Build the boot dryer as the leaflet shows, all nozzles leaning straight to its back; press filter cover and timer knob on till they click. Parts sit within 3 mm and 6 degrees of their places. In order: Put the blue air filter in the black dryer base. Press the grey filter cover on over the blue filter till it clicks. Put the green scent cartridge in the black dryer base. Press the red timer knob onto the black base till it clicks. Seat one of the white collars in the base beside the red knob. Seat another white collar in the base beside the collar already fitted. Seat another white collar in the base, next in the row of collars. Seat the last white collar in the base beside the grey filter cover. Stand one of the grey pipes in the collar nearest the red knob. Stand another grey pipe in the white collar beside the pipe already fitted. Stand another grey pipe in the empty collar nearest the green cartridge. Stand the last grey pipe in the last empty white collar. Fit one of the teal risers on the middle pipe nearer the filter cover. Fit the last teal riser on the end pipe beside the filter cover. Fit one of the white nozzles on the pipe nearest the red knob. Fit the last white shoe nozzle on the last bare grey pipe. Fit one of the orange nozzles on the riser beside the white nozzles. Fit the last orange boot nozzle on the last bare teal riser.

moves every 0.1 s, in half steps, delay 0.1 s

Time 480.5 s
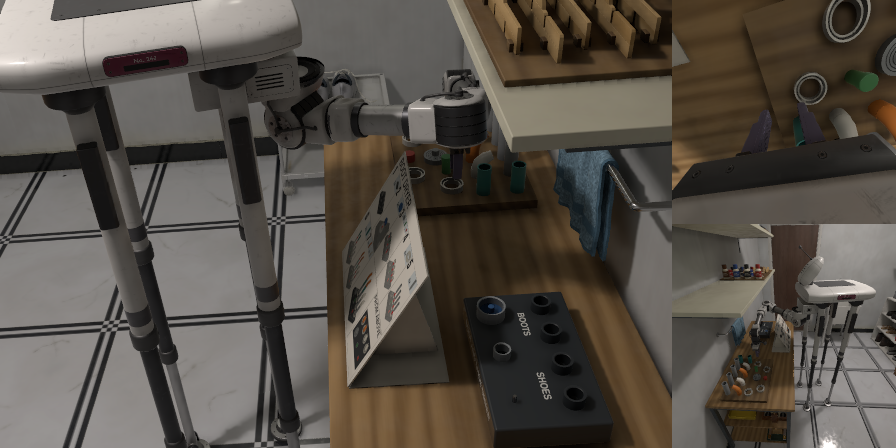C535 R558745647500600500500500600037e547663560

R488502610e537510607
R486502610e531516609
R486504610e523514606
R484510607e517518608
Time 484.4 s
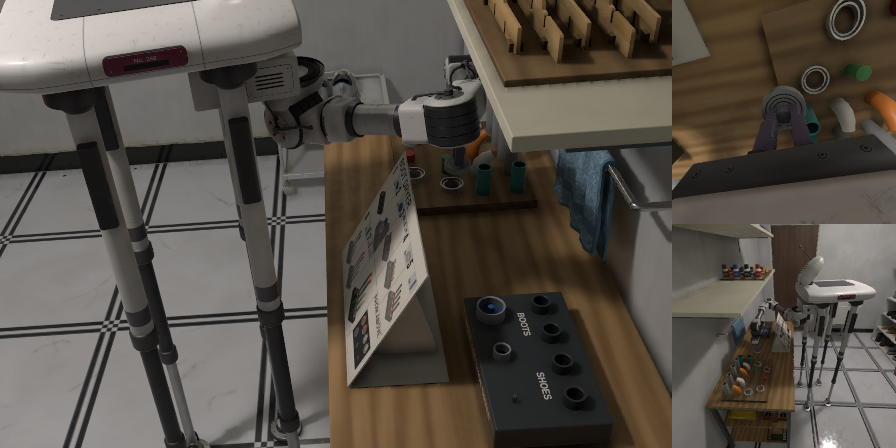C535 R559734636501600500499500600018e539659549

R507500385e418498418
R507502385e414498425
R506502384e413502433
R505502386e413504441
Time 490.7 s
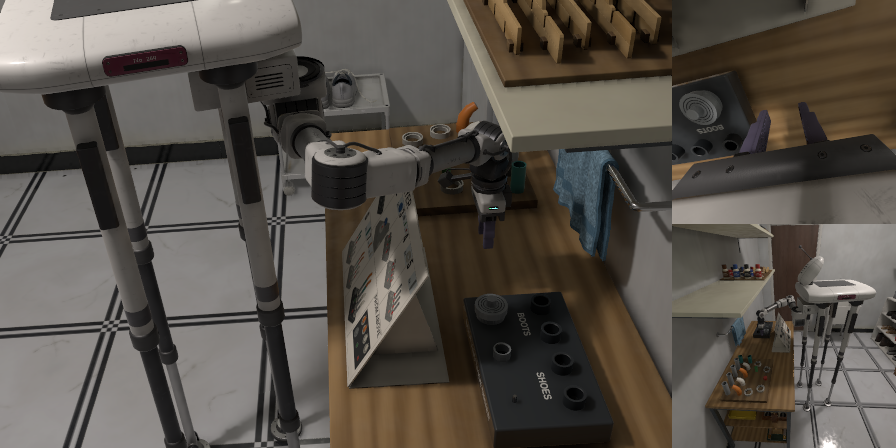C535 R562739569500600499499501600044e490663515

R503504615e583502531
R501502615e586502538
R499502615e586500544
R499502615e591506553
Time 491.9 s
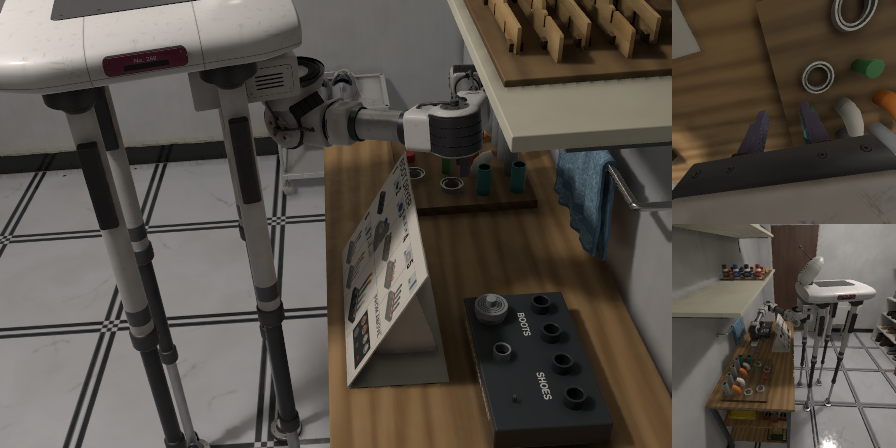C535 R561741642500600499499501600044e543665552

R487506614e549510603
R485508611e540510603
R486516599e531518597
R488522581e522518577
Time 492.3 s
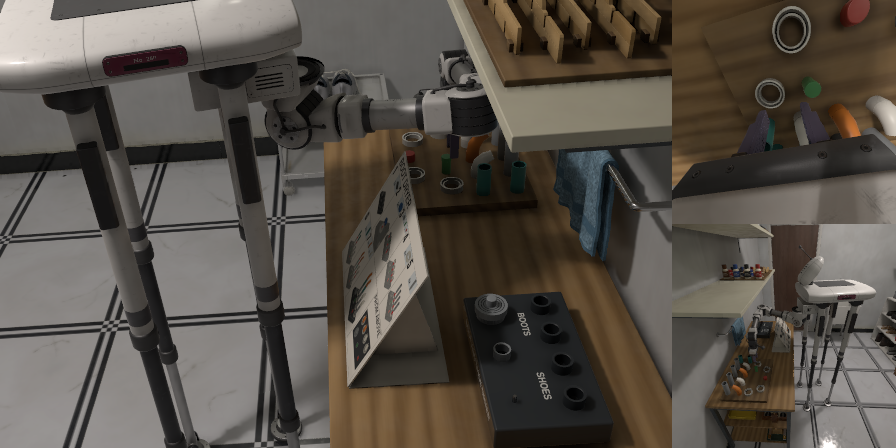C535 R558742666500600499499501600044e554667574

R492528552e513520552
R496528526e506516526
R500518508
hold
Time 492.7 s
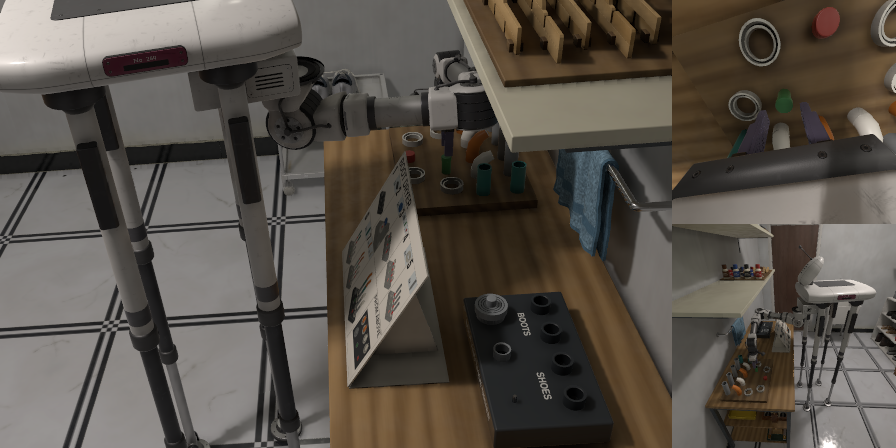C535 R557748675501600499499501600044e557671587

hold
R498520498
R498538498500500500471
R498542500
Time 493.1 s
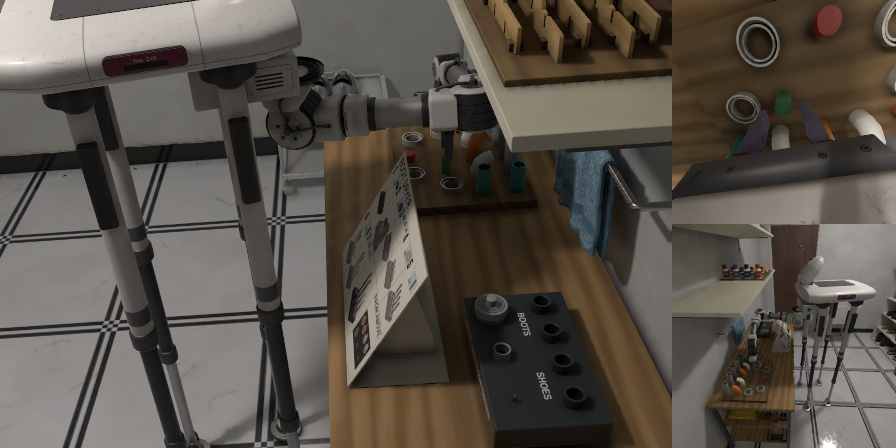C535 R556750675501600499499501600044e557672587

R500534502
R500520500
hold
hold
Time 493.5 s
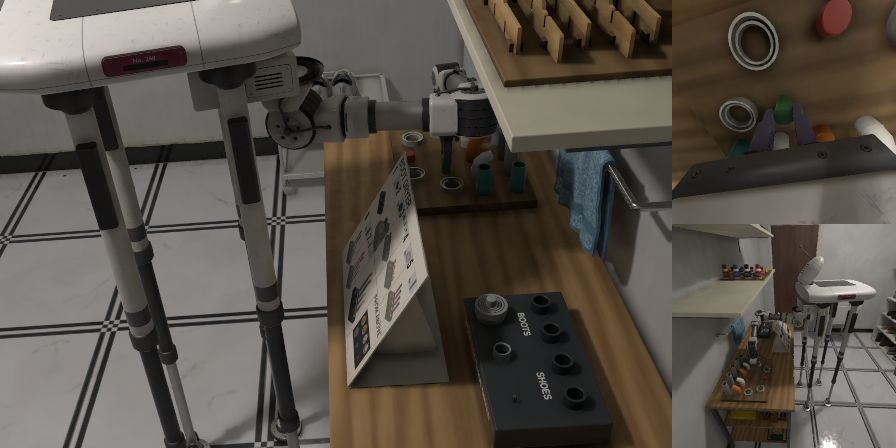C535 R556755675501600500499500600025e557676588

hold
hold
R500512498500500502520
hold
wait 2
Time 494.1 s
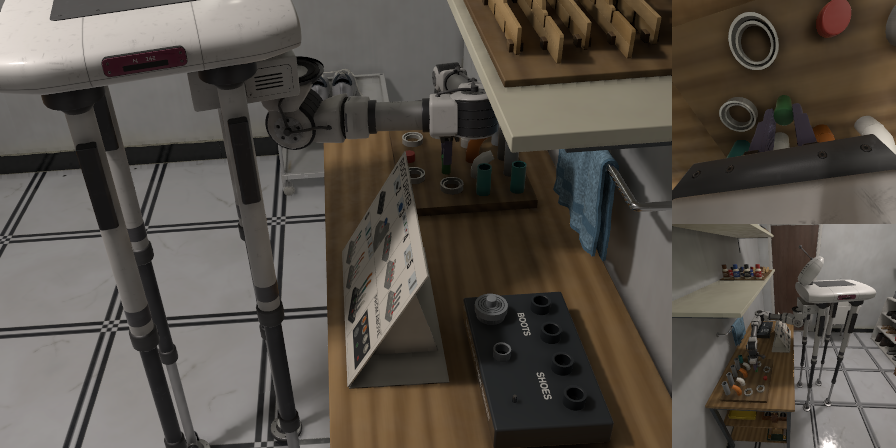C535 R556755675500600500499500600025e557676587

hold
hold
R500486500
R500470500e499478496
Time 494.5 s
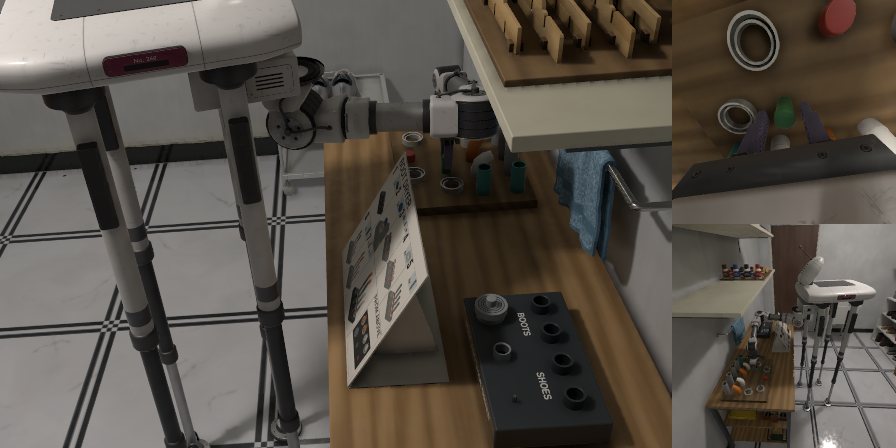C535 R556756675500600500499500600045e557676587

R502460500e498468500
R502460500e498474500
R500472500
R500488500
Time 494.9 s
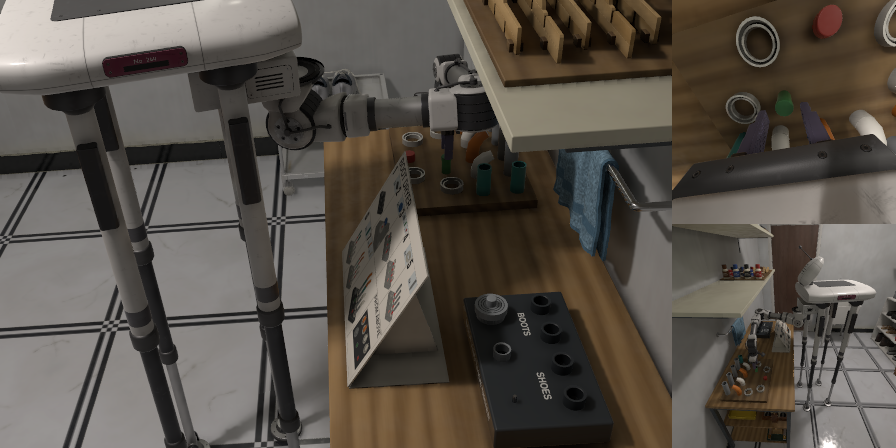C535 R557748675500600500499500600045e557672587

R500498500
hold
hold
R498520502
R498538502500500500471
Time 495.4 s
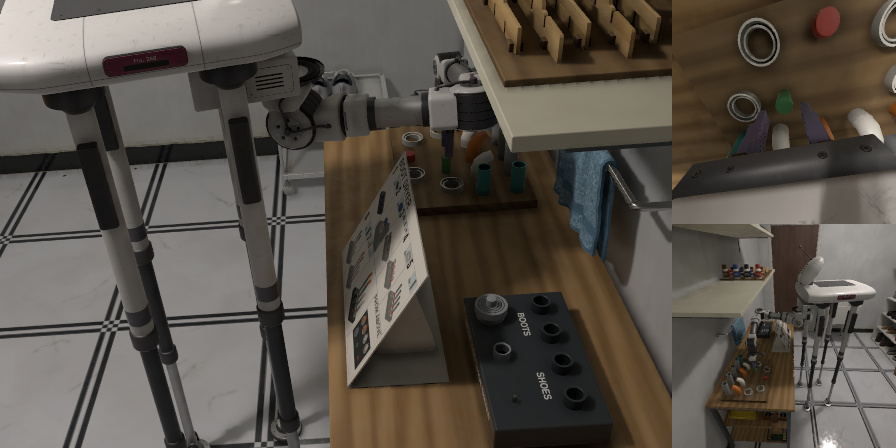C535 R557748675500600500499500600045e557671587

R498544502
R500534500
R500520500
hold
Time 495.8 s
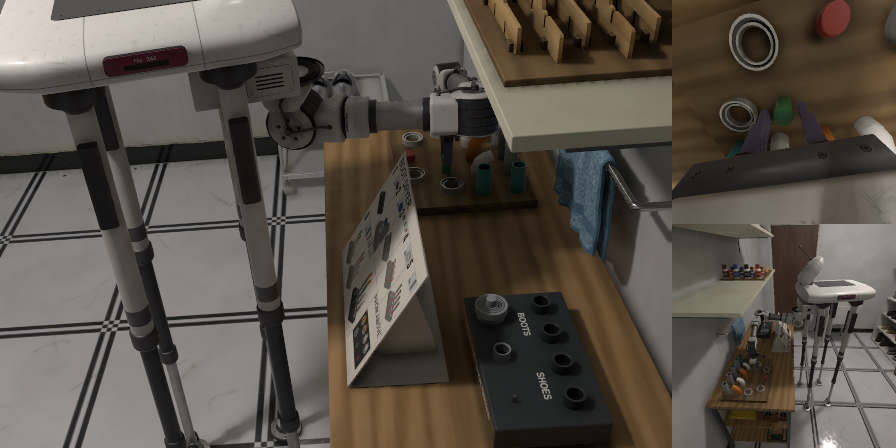C535 R556755675500600500499500600032e557676588

hold
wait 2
R501484496
R502464490e497474487
R505450470
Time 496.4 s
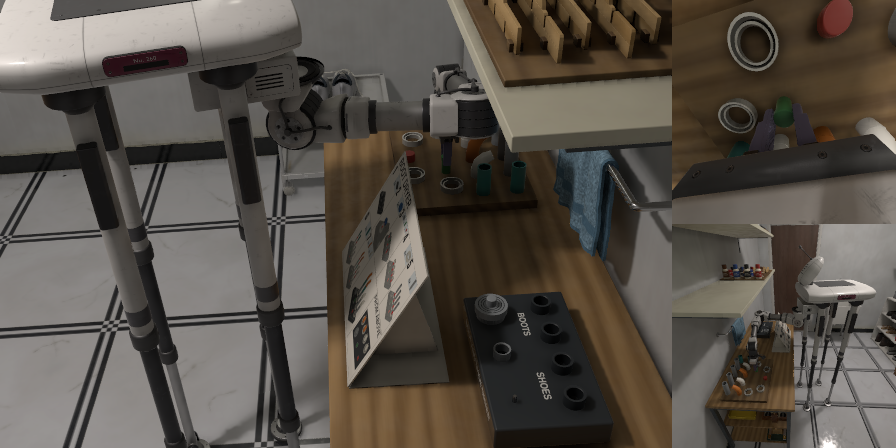C535 R556755675500600500499500600025e557676587

R506450446
R510458418
R512468400e467472402
R512480390e458474396
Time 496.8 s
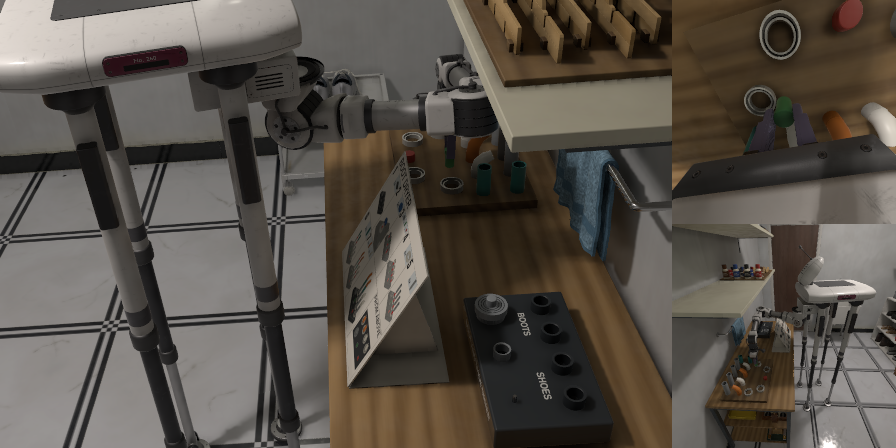C535 R558745665500600500499500600025e554669576

R512486390e451482397
R510488390e445488399
R509488389e438486404
R509488389e432486411
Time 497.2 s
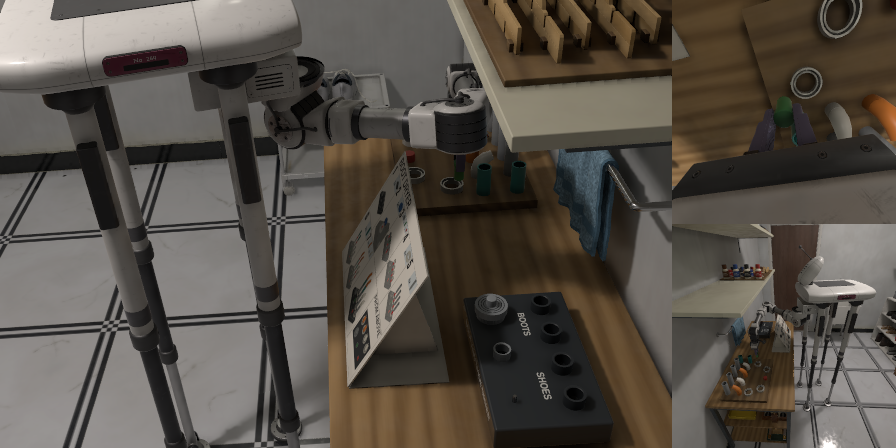C535 R560741642500600500499500600025e544665554

R509488389e425488413
R509490389e421488421
R507490389e416488426
R505488388
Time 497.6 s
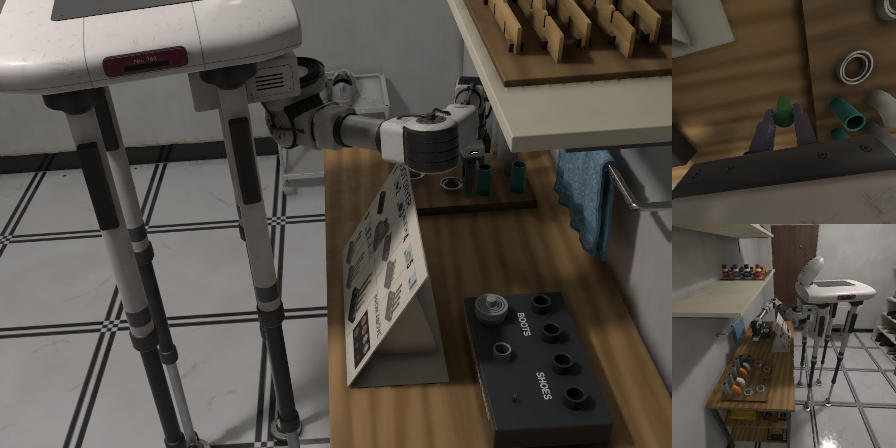C535 R562739618500600500499500600025e529663536

R505488388
R505488388e413494448
R505490388e416492456
R503488388e416494463
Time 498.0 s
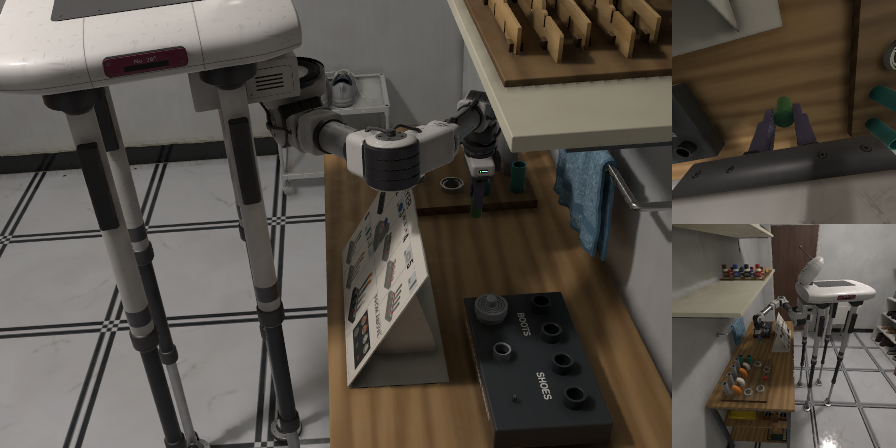C535 R563737595500600500499500600025e510662523

R503488388e417498467
R502488390e422500472
R500490389e431498480
R499490387e430498482
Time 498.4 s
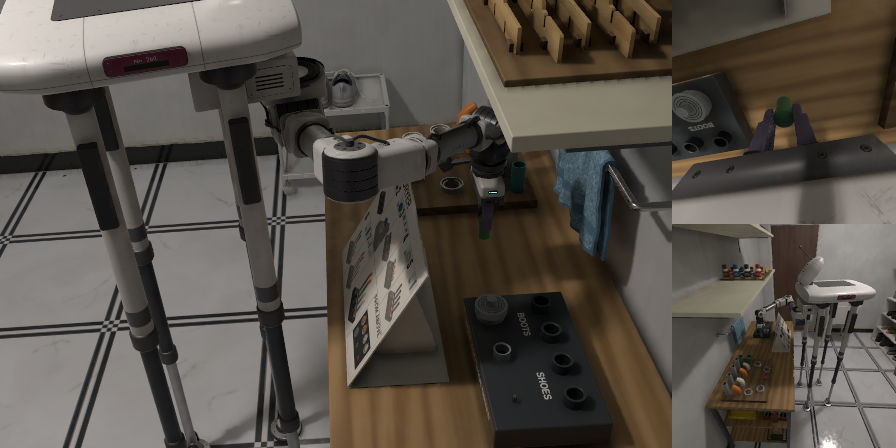C535 R563734571500600500499500600025e493661516

R499488387e436500486
R498488389e445502490
R496490388e452500493
R496490388e458504495
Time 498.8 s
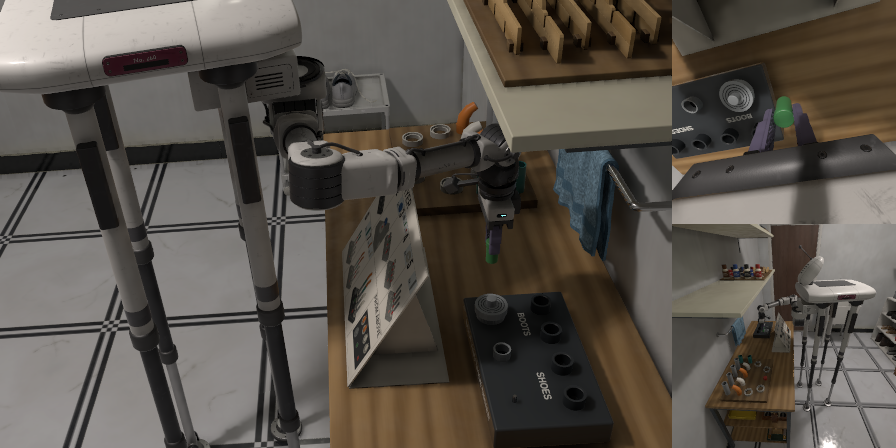C535 R562732548500600500499500600025e480662513

R494488388e466504496
R494490388e470504497
R494494388e476502499
R494504392e482510498
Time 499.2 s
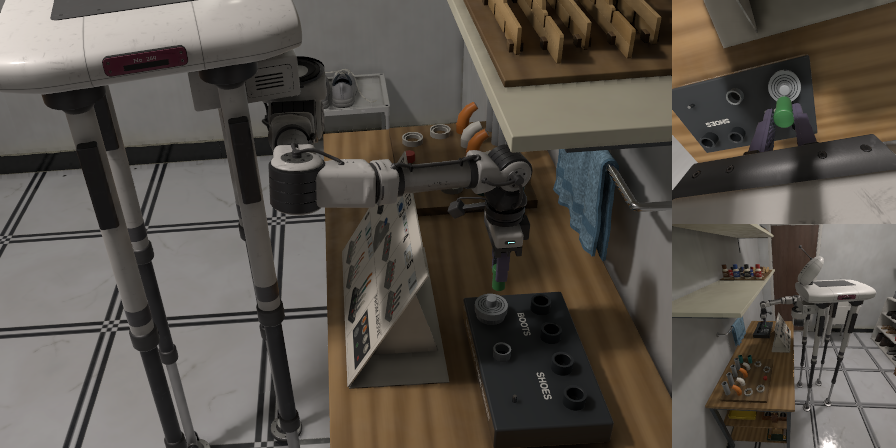C535 R561729524499600500499500600025e472662512

R492516400e488514497
R493536423
R495548448
R499550475
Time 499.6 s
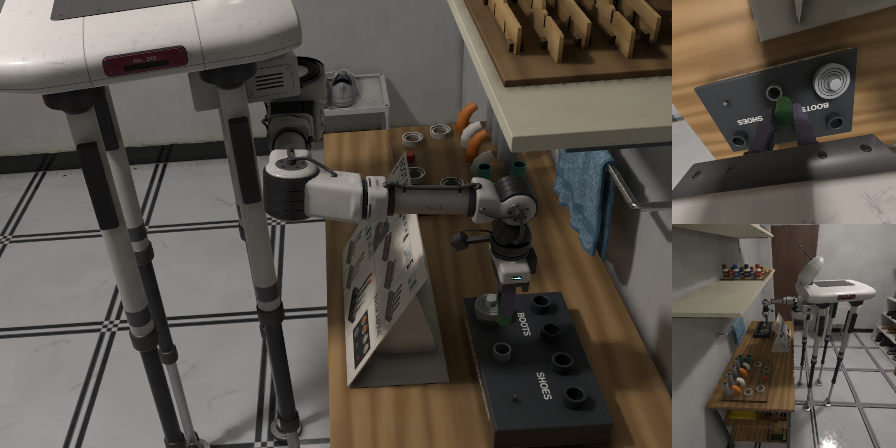C535 R560733504499600500499500600025e470666512

R500538490
R500522498
hold
R500500502
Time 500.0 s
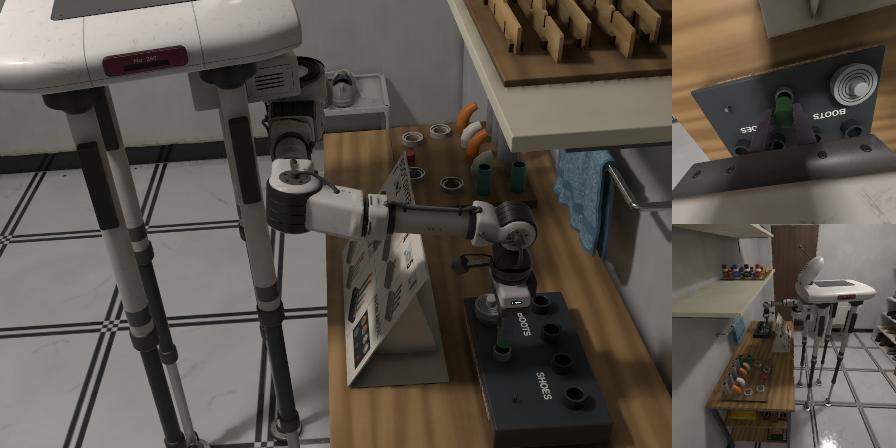C535 R559741500499600500499500600025e471671511

hold
hold
R500504500
R500508502
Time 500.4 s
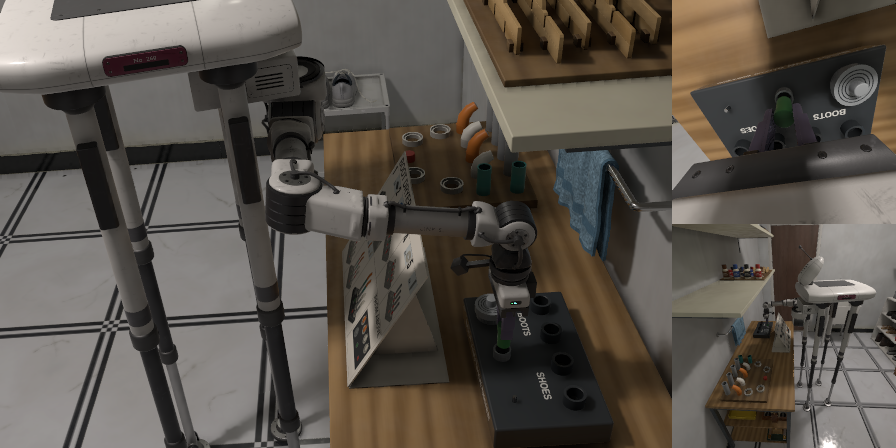C535 R559741500499600499499500600025e471671511

R500514502
R500518502
R500520500
R500522500e500504500
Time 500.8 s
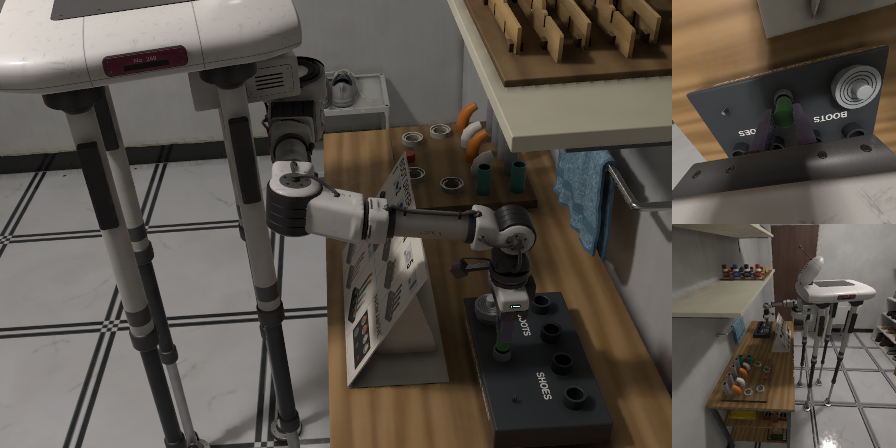C535 R559743500499600500499500600025e471672511

R502522500500500498500
R502520500
R502514500
hold
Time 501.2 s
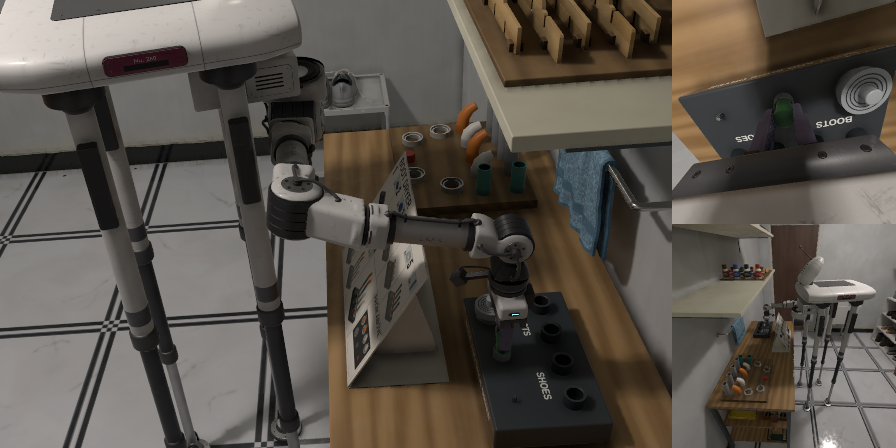C535 R559748500500600500499500600025e471674511

hold
R502502500500500500511
R502500500
hold
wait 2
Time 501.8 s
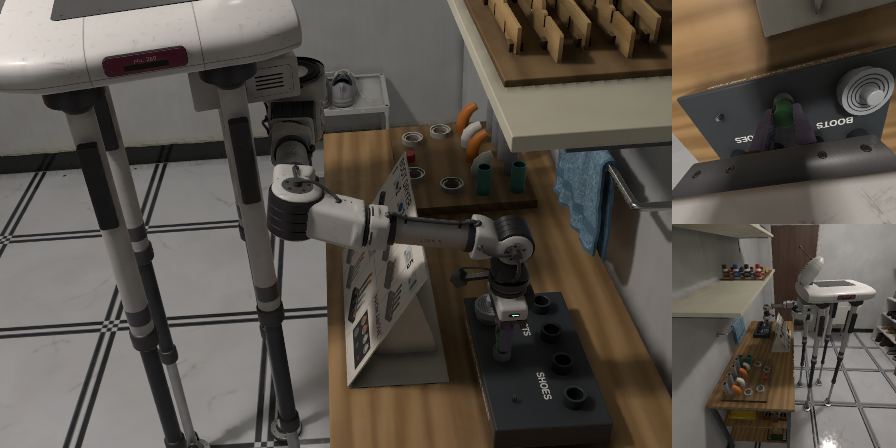C535 R559748500499600499499501600029e471674511

hold
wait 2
R498480500
R500460502
R502454511
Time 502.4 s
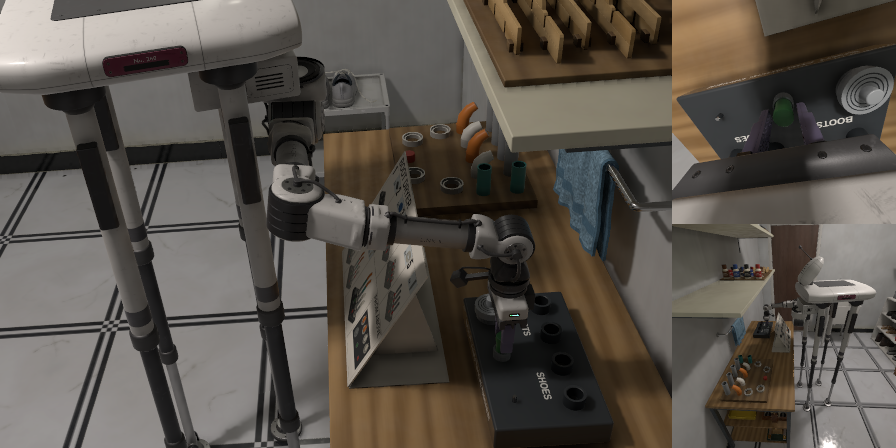C535 R559745500500600500499500600036e470672511

R504460526
R510472558e503474503
R513482587e514478503
R516494604e520486502
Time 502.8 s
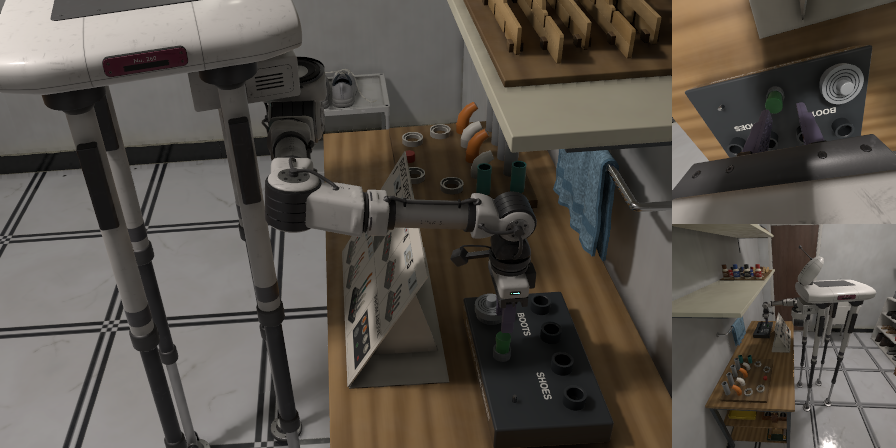C535 R560738506500600499499501600036e471669511

R514502610e528496502
R512506611e530496503
R512506611e536498504
R508506610e540498505
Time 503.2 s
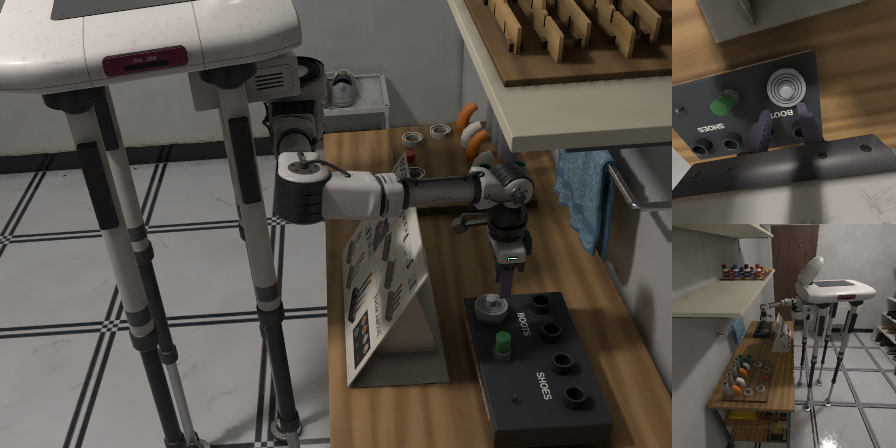C535 R563738529500600499499501600036e476667512

R506506612502500500514e544500506
R503506613e551498509
R503508613e553500510
R502508611e559504513
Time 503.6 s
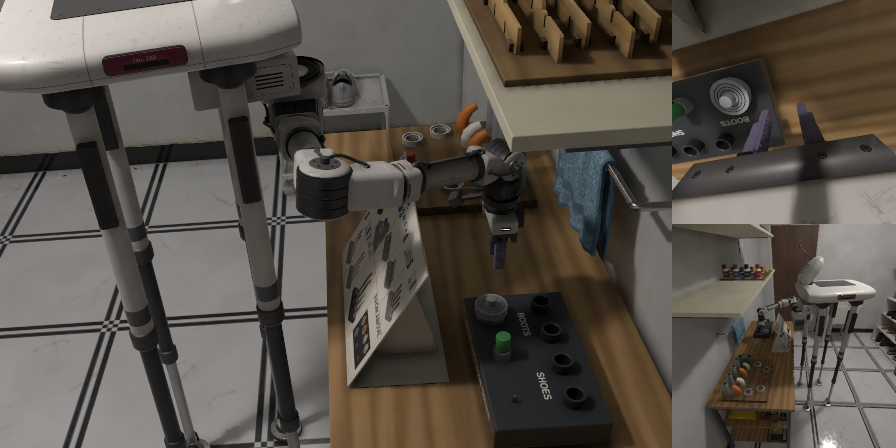C535 R565739552500600499499501600036e485666513

R497506612e565504519
R495506612e567502521
R493506611e573502529
R491508611e576504534
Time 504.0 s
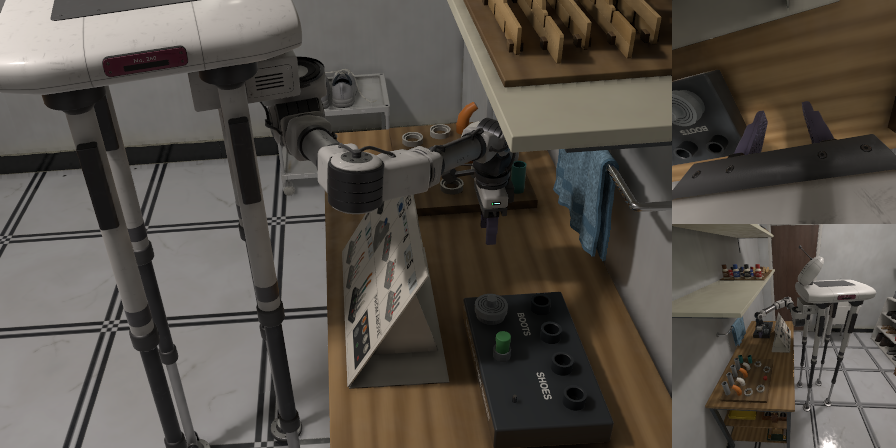C535 R565741576500600499499501600050e499666517

R489508612e580508538
R485506611e579506542
R484506609e579506549
R482506609e579506557
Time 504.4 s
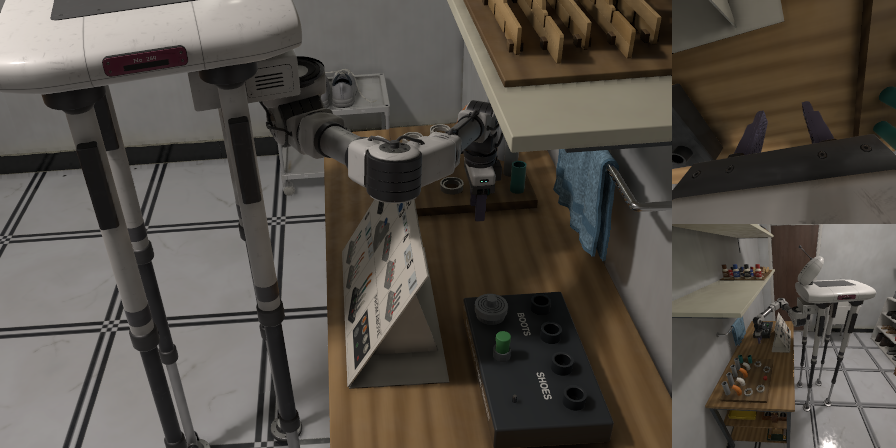C535 R563742599500600499499501600050e515667525

R481508611e580510563
R479508610e578508571
R477506610
R473506609
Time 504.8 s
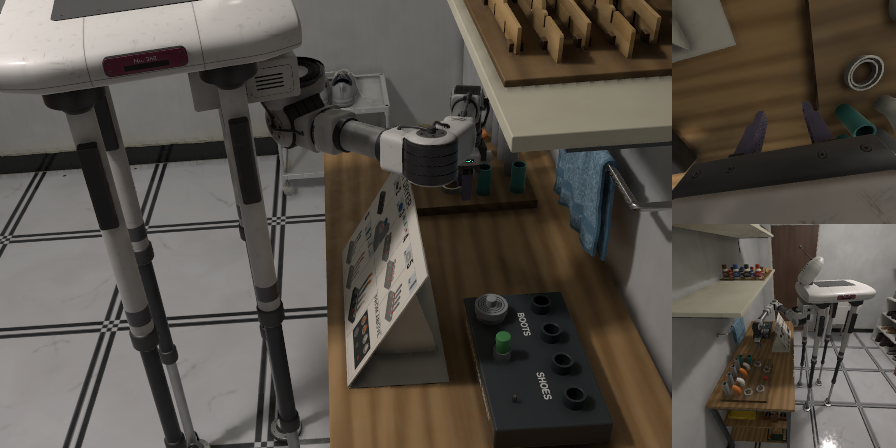C535 R559744622500600499499501600050e532668538

R472506608
R470506606e561510594
R468506606e555508601
R466508607e549506603
